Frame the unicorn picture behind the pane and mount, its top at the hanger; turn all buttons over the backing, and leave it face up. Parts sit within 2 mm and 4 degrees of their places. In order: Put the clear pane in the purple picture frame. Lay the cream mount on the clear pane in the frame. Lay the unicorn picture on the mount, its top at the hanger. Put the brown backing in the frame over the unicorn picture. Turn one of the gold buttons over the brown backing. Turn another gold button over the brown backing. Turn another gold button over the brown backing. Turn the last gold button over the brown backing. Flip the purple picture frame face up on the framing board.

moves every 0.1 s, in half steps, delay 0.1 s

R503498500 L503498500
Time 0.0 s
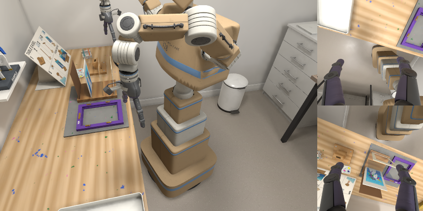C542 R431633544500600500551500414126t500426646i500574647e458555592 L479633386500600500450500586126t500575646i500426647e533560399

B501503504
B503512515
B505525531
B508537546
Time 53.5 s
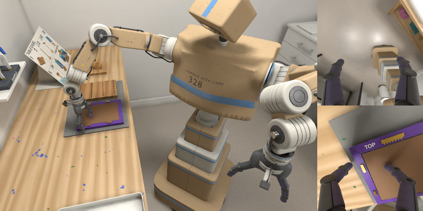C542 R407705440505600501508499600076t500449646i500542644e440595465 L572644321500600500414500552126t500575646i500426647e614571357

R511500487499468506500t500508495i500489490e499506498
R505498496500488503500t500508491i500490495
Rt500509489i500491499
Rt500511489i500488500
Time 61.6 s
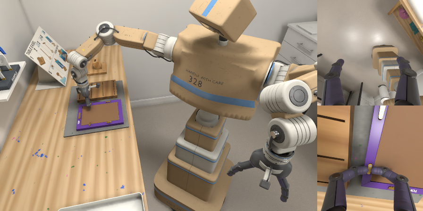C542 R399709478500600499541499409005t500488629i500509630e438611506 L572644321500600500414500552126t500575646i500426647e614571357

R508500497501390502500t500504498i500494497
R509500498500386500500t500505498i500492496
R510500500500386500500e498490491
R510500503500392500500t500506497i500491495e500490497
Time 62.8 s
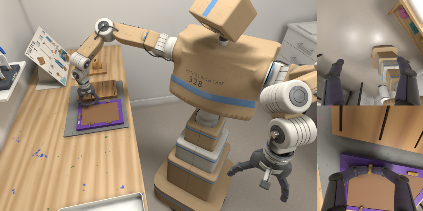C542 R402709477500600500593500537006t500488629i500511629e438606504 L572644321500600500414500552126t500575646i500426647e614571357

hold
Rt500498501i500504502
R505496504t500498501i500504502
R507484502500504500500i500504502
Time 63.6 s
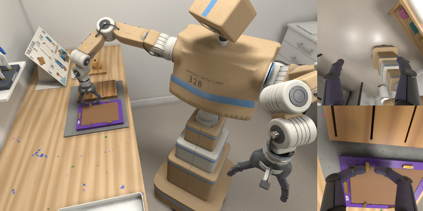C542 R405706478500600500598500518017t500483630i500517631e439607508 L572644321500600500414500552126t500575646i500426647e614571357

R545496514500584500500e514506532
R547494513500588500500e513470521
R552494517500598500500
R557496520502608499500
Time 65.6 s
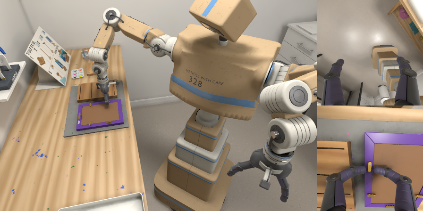C542 R426707484500600500520500402016t500483630i500516631e446599520 L572644321500600500414500552126t500575646i500426647e614571357

R501512502t500505500i500495500
hold
R504500502i500495500
Rt500503500i500500499
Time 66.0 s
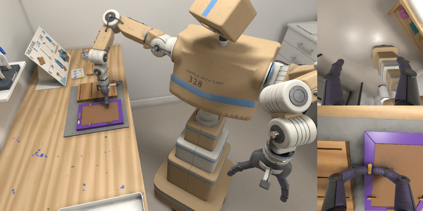C542 R426709484500600500520500402009t500487630i500513631e445601520 L572644321500600500414500552126t500575646i500426647e614571357

Rt500500499i500496498
Rt500501498i500494497
R503498500500498500500t500501499
R503498500500488500500t500502499
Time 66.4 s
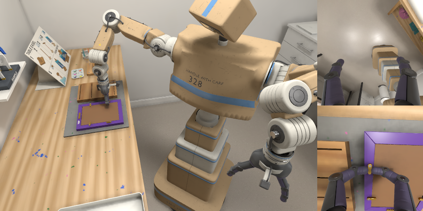C542 R426709484500600500520500402005t500488629i500509629e445601520 L572644321500600500414500552126t500575646i500426647e614571357

R503498500500476500500
R504498499498454501500
R505498496498434501500t500503499i500496498
R506498495500418500500i500495498
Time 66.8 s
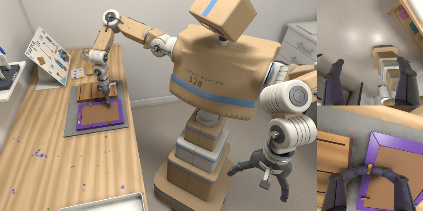C542 R426709484500600500543500410006t500488629i500510630e445601519 L572644321500600500414500552126t500575646i500426647e614571357

R506500495500408500500i500494497
R508500494500402500500t500505498i500493497
R509500496500402500500
R509500498500402500500t500506498i500491496
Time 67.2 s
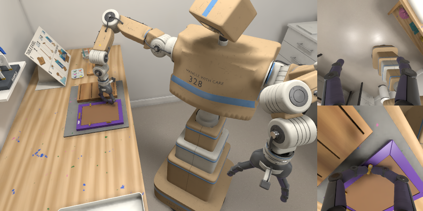C542 R427709483500600500589500454006t500488629i500510630e445601518 L572644321500600500414500552126t500575646i500426647e614571357

R509500498498404501500
R509500498498408501500t500506497i500490494
R508500501500420500500
R506500501500440500500t500508496i500488493
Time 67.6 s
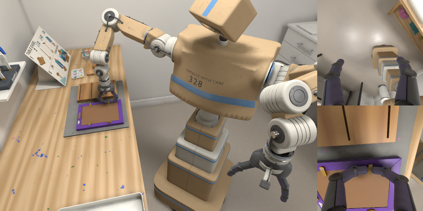C542 R429709482500600500598500518005t500488629i500510630e445599517 L572644321500600500414500552126t500575646i500426647e614571357

R504500502500462500500t500506497i500490495
R503500500500480500500t500502499i500496498
Rt500499500i500501500
Rt500496500i500503500
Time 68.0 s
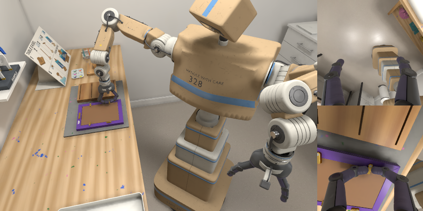C542 R429709483501600500591499541005t500488629i500510630e444599517 L572644321500600500414500552126t500575646i500426647e614571357

Rt500495500i500504500
hold
hold
Rt500498501i500503501
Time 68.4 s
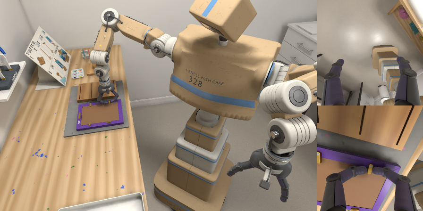C542 R429709482501600500591499541012t500484628i500513629e444599517 L572644321500600500414500552126t500575646i500426647e614571357

R504496502t500498501
R504484499498498501500i500503502
R505474489498488501500t500498501i500503502
R509476458501460502500t500500501
R514490428501432502500t500501500i500501500
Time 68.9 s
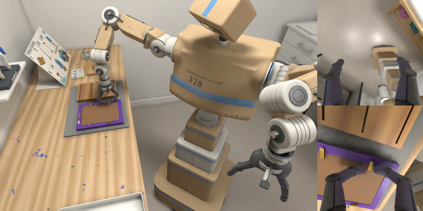C542 R429706481500600500588500547017t500482629i500516631e445597517 L572644321500600500414500552126t500575646i500426647e614571357

R514496428500430500500t500501500e475582479
R510496446500444500500t500501500e480550473
R508494454500452500500e482496451
R509494451498452501500e483462433
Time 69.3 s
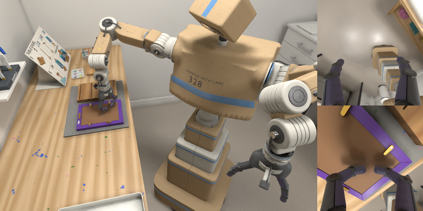C542 R431706467500600501559499581016t500483630i500516631e441608513 L572644321500600500414500552126t500575646i500426647e614571357

R512496439498444501500
R514496418497424500500
R517496405499412498500
R517496415499418498500
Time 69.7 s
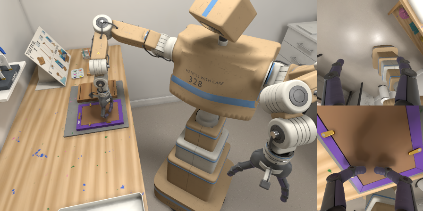C542 R433706453500600500516500599016t500484630i500516630e437600496 L572644321500600500414500552126t500575646i500426647e614571357

R513496441497442500500
R508496470497470500500
R505496489498488501500
R502496499
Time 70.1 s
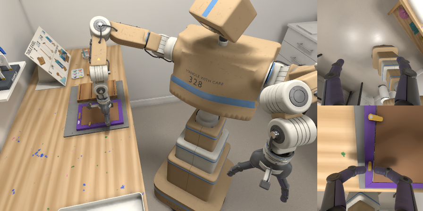C542 R435706442500600500480500598016t500484630i500516630e438595481 L572644321500600500414500552126t500575646i500426647e614571357

hold
hold
R501498502500500500500
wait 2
R503496500
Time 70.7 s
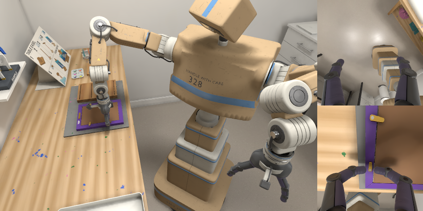C542 R435706442500600500480500598016t500484630i500516630e438595480 L572644321500600500414500552126t500575646i500426647e614571357

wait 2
R504502502
R502506503
R502510503
R504512502t500504500i500495500
hold
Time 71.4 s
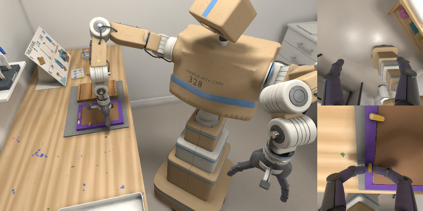C542 R435708442500600500480500598016t500484630i500516630e437596480 L572644321500600500414500552126t500575646i500426647e614571357

R504500502t500504500i500495500
Rt500503500i500499500
Rt500503501i500501500
Rt500501499i500495498
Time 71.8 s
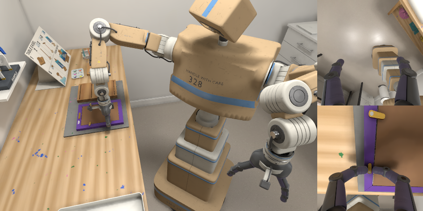C542 R435709442500600500480500598008t500488630i500513631e437597479 L572644321500600500414500552126t500575646i500426647e614571357

R501498502500502500500i500494497
R502498503500512500500t500501498i500493497
R502498503500528500500t500502499
R502498503500554500500i500497499
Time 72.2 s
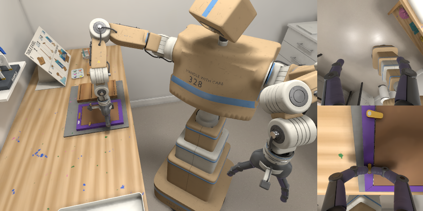C542 R435709443500600500485500599005t500488629i500509629e437597480 L572644321500600500414500552126t500575646i500426647e614571357

R502498506500578500500t500503499i500496499
R503498508500596500500i500495498
R504500509500604500500t500504498i500494498
R506500508500608500500t500505498i500493497e495520514
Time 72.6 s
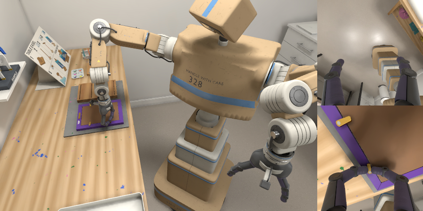C542 R435709443500600500541500591005t500488630i500510630e437599482 L572644321500600500414500552126t500575646i500426647e614571357

R508500507500606500500e498510504
R506500505500602500500t500506497i500491496e499504496
R506500505500592500500e499502496
R505500504500568500500t500507496i500490494
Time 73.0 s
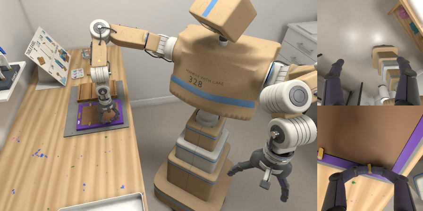C542 R436709444500600500591500542004t500489629i500510630e436600484 L572644321500600500414500552126t500575646i500426647e614571357

R505500504500546500500
R504500502500522500500t500508495i500488493
hold
Rt500509495i500486492
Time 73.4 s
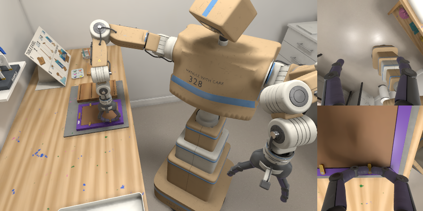C542 R437709444500600500599500514004t500489629i500509630e436601485 L572644321500600500414500552126t500575646i500426647e614571357

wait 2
Rt500510495i500484491
hold
Rt500511493i500483489
hold
Ri500481488
hold
Rt500512492i500480486e504486482
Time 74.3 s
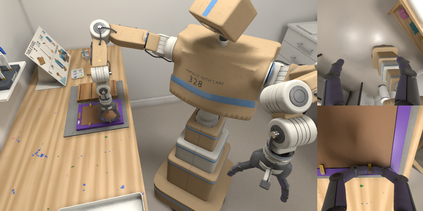C542 R437709444500600500599500514004t500489629i500510630e436601485 L572644321500600500414500552126t500575646i500426647e614571357

Re508476470
Rt500513491i500479485e510470463
Re512468462
R501492504500494500500
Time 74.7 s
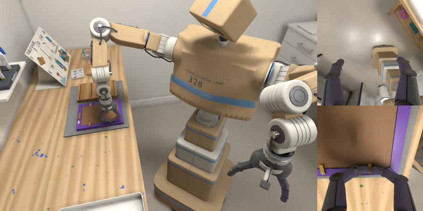C542 R437709444500600500599500514004t500489629i500510630e437597481 L572644321500600500414500552126t500575646i500426647e614571357

R499482506497490500500e508476497
R497460510492490499500
R496438515484494499500
R496422525478498497500
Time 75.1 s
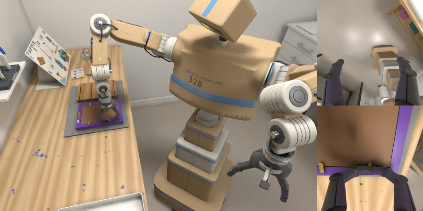C542 R436706445501600497598500519003t500489630i500509630e439591482 L572644321500600500414500552126t500575646i500426647e614571357

R496414532475498493500e532474621
R495414541475498493500e546470613
R494418549478500497500e556464600
R491422562479500495500e566458590
